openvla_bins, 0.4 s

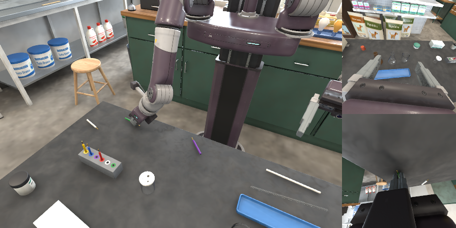R -138 27 777, -47 40 79, -58 53 -62, 5. L 315 54 394, -55 81 -20, -77 -39 51, 94. Camera 542, 1 -76 -65

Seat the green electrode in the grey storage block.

128 128 128 126 130 125 0 128 128 128 128 128 128 255
